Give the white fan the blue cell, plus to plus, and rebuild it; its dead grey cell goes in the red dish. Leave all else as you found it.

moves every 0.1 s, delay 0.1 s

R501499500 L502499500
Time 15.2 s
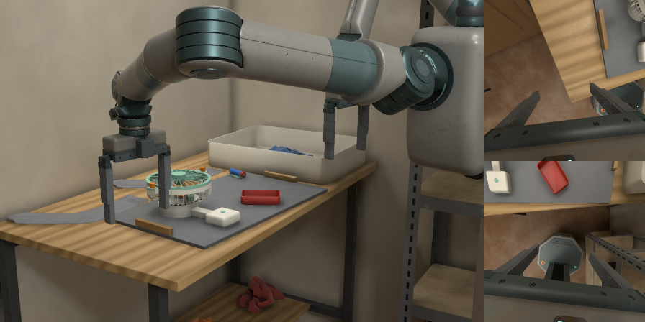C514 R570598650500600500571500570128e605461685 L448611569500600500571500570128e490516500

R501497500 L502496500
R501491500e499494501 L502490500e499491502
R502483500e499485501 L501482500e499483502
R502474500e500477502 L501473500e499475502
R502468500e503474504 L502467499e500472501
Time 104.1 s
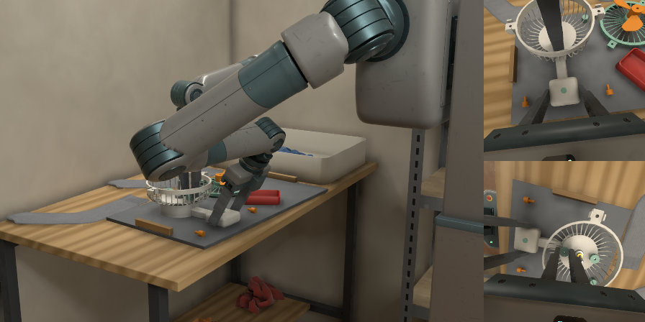C514 R469627651500600500411500545023e538541697 L491636635460587530561500580072e465571549

R501498499500428500500
R502498499500428500500
R502498499500428500500e497492499
R502498499500428500500
R502498499500428500500
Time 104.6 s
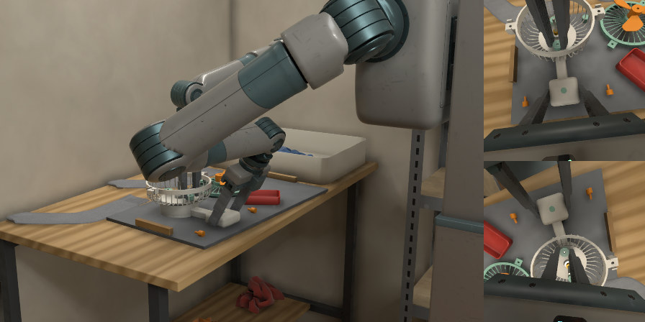C514 R469627651500600501417500444023e537537697 L491636635460587530560500580072e465571549

R502498499500428499500
R502498499500432499500e497493498
R502498499500451499500
R502498499500474500500
hold
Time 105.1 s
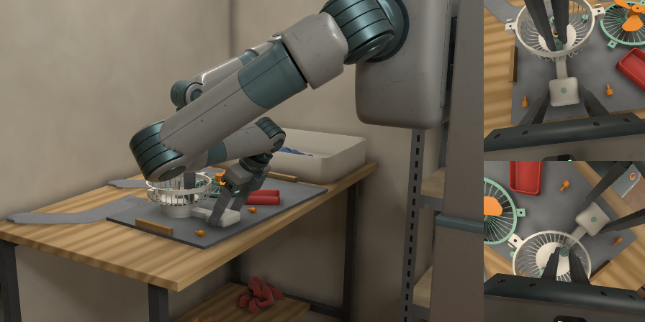C514 R469627651500600500505500400023e536534697 L491636635460587530561500580072e465571549

hold
hold
hold
R501499500500500500500
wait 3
R502499500500524500510
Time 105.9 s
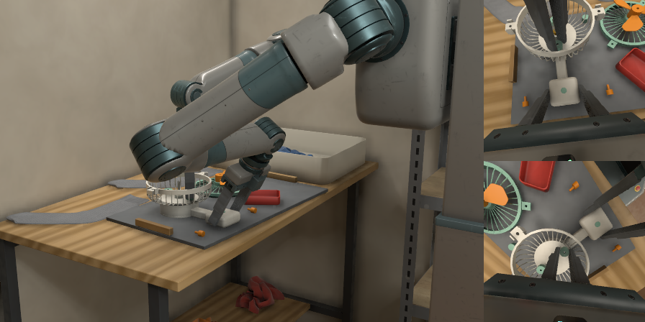C514 R469627651500600500510500400023e536534697 L491636635460587530560500580072e465571549

R502499500500548500500
R502499500500565500500e501507499
R502499500500570500500
R501498501500571500500
R501499500500572500500e502508499
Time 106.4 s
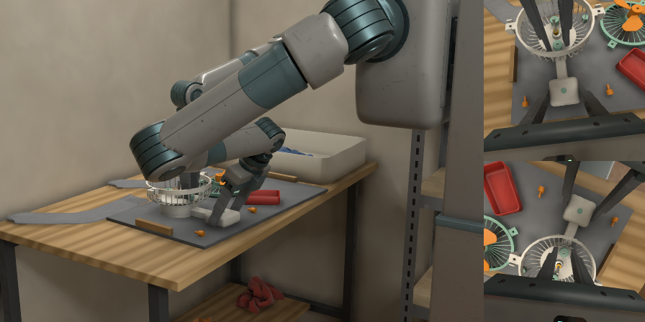C514 R469627651500600500449500414033e537536697 L491636635460587530561500580072e465571549

R501499500500572500500
R501499500500572500500
R501499500500572500500e502508499
R501499501500572500500
R501499500500572500500
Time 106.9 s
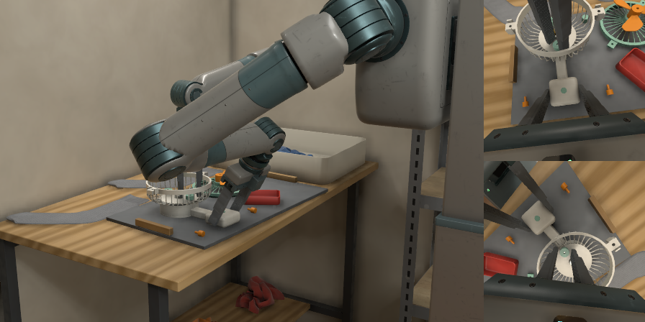C514 R469627651500600500400500503033e538539697 L491636635460587530561500580072e465571549

R502500499500572500500
R502500500500572500500e501511497
R501499500500572500500
R501499500500572500500
R501499500500572500500e502511497
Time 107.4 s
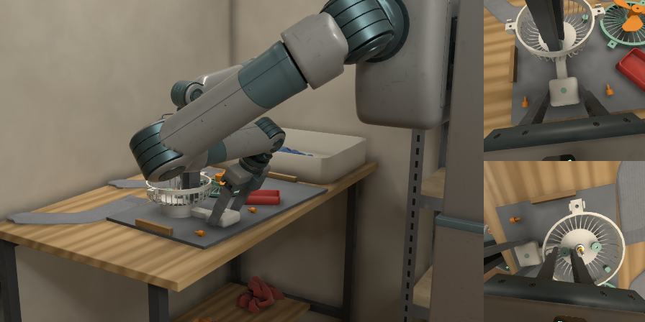C514 R469627651500600500454500589033e539543697 L491636635460587530561500580072e465571549

R501499500500572500500
R502499500500572500500
R501499500500572500500
R501499500500572500500e502513495
R501500499500572500500
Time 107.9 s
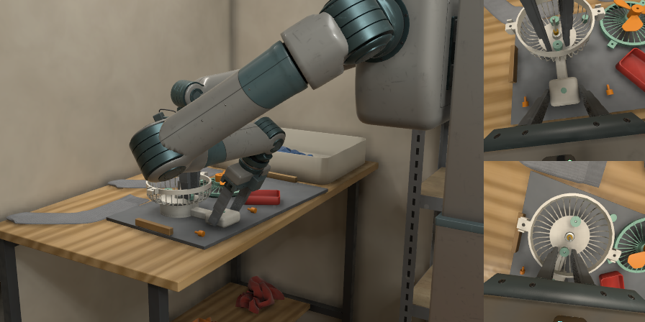C514 R469627651500600500555500584033e541549696 L491636635460587530561500580072e465571549

R501499500500573500500
R502500499500574500500e503515494
R501499500500575500500
R501499500500571500500
R501499500500551500500
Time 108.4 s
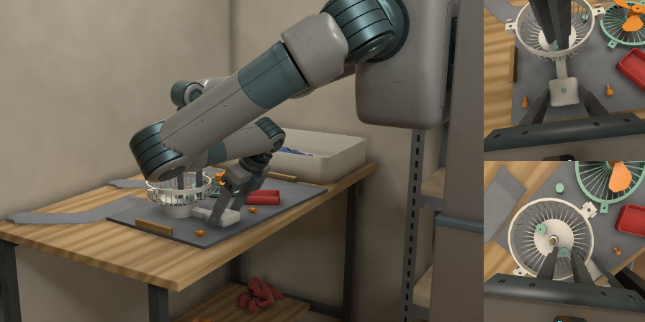C514 R469627651500600500598500481033e543556694 L491636635460587530561500580072e465571549

R502499500500523500481
R501499500501485501500
R502499500500454501500e496487505
R501499500500434500500
R501499500500427500500
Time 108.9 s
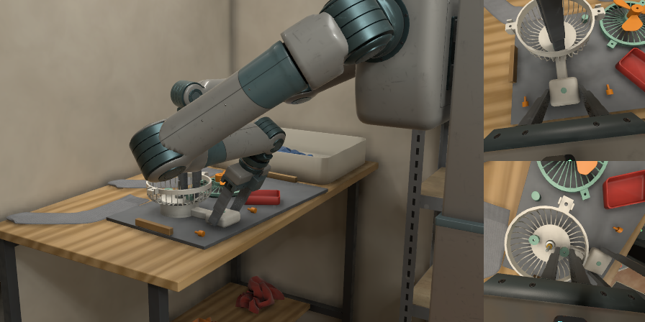C514 R469627651500600500598500480024e542555694 L491636635460587530561500579072e465571549

R501499500500426500500
R501499500500427500500e495483504
R501499500500427500500
R501499500500428500500
R501499500500428500500
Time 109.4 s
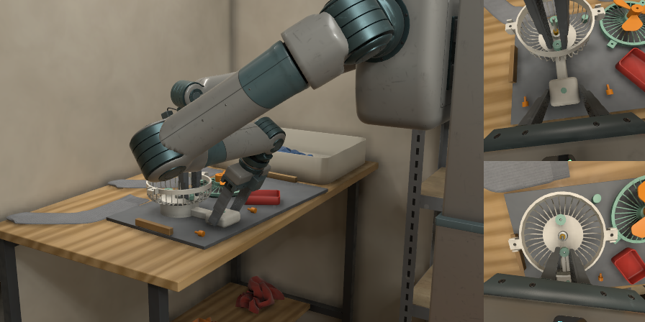C514 R469627651500600500572500570024e541549696 L491636635460587530561500579072e464571549

R501499499500428500500e495487501
R501499499500428500500
R501499499500428500500
R501499499500428500500e496488500
R501499499500428500500
